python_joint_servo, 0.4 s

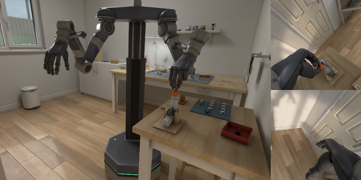R joints 57 36 -37 110 32 -98 -2, 473 -339 212, 0 0 -100, 100 0 0, 96, tips 15 -12 123, 21 106 124, 4 106 125, -13 107 122, -28 104 102. L joints 33 40 -31 88 47 -93 -35, 540 202 173, 0 0 -100, -69 72 0, 8, tips 15 -35 124, 24 -58 125, 6 -57 126, -10 -41 66, -21 -39 60. Torso joints 628. Base. Camera 1178 45 335, -96 -3 -28, -4 100 3
right.servo_j([0.999, 0.624, -0.651, 1.913, 0.561, -1.715, -0.037])
right.gripper.move(0.096)
right.move_thumb(0.015, -0.012, 0.123)
right.move_index(0.021, 0.106, 0.124)
right.move_middle(0.004, 0.106, 0.125)
right.move_ring(-0.013, 0.107, 0.122)
right.move_little(-0.028, 0.104, 0.102)
left.servo_j([0.580, 0.699, -0.534, 1.538, 0.813, -1.615, -0.612])
left.gripper.move(0.008)
left.move_thumb(0.015, -0.035, 0.124)
left.move_index(0.024, -0.058, 0.125)
left.move_middle(0.006, -0.057, 0.126)
left.move_ring(-0.010, -0.041, 0.066)
left.move_little(-0.021, -0.039, 0.060)
torso.move(0.628)
base.move(0.000, 0.000, 0.000)

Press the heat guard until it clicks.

left.servo_j([0.579, 0.699, -0.534, 1.536, 0.814, -1.615, -0.613])
left.gripper.move(0.000)
left.move_thumb(0.016, -0.042, 0.122)
left.move_index(0.023, -0.054, 0.124)
left.move_middle(0.006, -0.054, 0.124)
left.move_ring(-0.010, -0.040, 0.064)
left.move_little(-0.021, -0.039, 0.058)
